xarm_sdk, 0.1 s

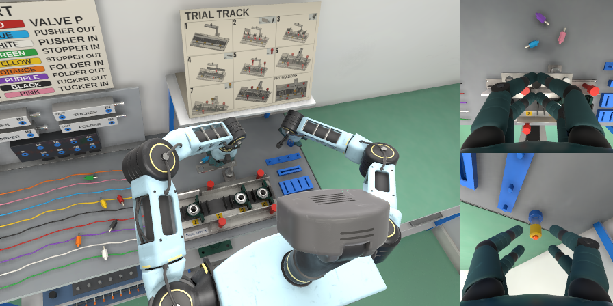R 582 -379 79, 25 -44 -86, 86 50 0, 40, tips 18 -28 131, 19 28 131, -19 28 131, -19 -28 131. L 504 -20 155, 18 0 -98, 0 -100 0, 0, tips 18 7 130, 19 -6 131, -19 -8 130, -19 5 130. Base. Camera -2 256 1107, 46 -29 -84, -30 -94 15
right.set_servo_cartesian([582.1, -379.3, 78.8, -179.9, 30.1, 120.2])
right.set_gripper_position(302)
right.move_thumb(18.4, -27.8, 131.2)
right.move_index(18.6, 28.0, 131.2)
right.move_middle(-18.6, 28.0, 131.0)
right.move_ring(-18.6, -28.3, 131.1)
left.set_servo_cartesian([504.2, -20.2, 154.6, -180.0, -10.1, 0.1])
left.set_gripper_position(0)
left.move_thumb(18.5, 6.9, 130.1)
left.move_index(18.6, -5.9, 130.6)
left.move_middle(-18.6, -7.6, 130.3)
left.move_ring(-18.6, 5.3, 130.5)
base.move(0.0, 0.0, 0.0)

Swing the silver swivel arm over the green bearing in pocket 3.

right.set_servo_cartesian([581.7, -379.6, 78.8, -179.9, 30.0, 120.1])
right.set_gripper_position(303)
right.move_index(18.6, 28.4, 131.1)
right.move_ring(-18.6, -28.3, 131.0)
left.set_servo_cartesian([498.9, -21.5, 136.0, -180.0, -9.3, 3.1])
left.move_thumb(18.5, 4.6, 129.1)
left.move_index(18.6, -1.9, 128.3)
left.move_middle(-18.6, -4.6, 128.3)
left.move_ring(-18.6, 1.1, 128.2)
base.move(0.0, 0.1, 0.0)
